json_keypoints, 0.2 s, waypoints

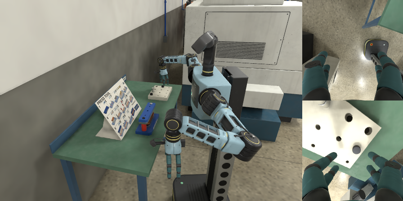R 251 -706 951, -9 -1 -100, 25 -97 -2, 70, tips 18 -43 131, 19 43 131, -19 43 131, -19 -43 131. L 299 480 1081, 0 0 -100, 0 -100 0, 112, tips 19 66 131, 19 -66 131, -19 -66 131, -19 66 131. Base. Camera 379 1137 1738, 0 -88 -47, -100 1 -3
{"right": {"points": [262.2, -705.2, 1070.1, 239.5, -662.0, 951.5, 262.3, -749.6, 949.8], "thumb": [18.4, -43.3, 130.6], "index": [18.6, 43.3, 131.2], "middle": [-18.6, 43.3, 131.2], "ring": [-18.6, -43.1, 131.1]}, "left": {"points": [298.8, 479.5, 1201.3, 298.7, 413.8, 1081.3, 298.7, 545.5, 1081.4], "thumb": [18.6, 66.1, 131.1], "index": [18.6, -66.1, 131.0], "middle": [-18.6, -66.1, 131.0], "ring": [-18.6, 66.1, 131.0]}, "base": [0.0, 0.0, 0.000]}

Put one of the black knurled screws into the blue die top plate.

{"right": {"points": [258.7, -716.5, 1059.1, 236.4, -675.7, 939.7, 257.5, -763.3, 939.7], "thumb": [18.3, -43.6, 130.6], "index": [18.6, 43.5, 131.1], "middle": [-18.6, 43.5, 131.1], "ring": [-18.6, -44.2, 131.1]}, "left": {"points": [298.9, 479.8, 1201.3, 298.7, 413.9, 1081.3, 298.7, 545.6, 1081.3]}, "base": [0.1, -0.2, 0.000]}
